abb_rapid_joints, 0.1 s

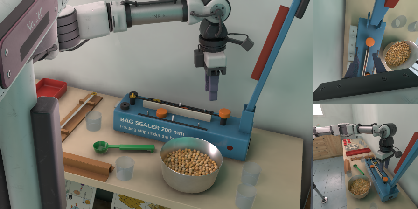R joints 7 90 83 72 -90 -91 3, 692 -445 157, -2 -10 -99, -99 -13 3, 40. Torso joints 617. Base. Camera -300 -310 710, 85 0 -52, 4 -100 7
MoveAbsJ [7.0,89.7,83.2,72.1,-89.7,-91.0,3.4], vmax, fine, tool0;
g_MoveTo 40.0;
Set_torso [617.0];
Set_base [0.0,0.0,0.0];

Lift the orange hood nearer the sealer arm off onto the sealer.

MoveAbsJ [9.8,91.0,83.8,70.3,-91.2,-89.1,18.9], vmax, fine, tool0;
Set_base [0.0,0.1,0.0];
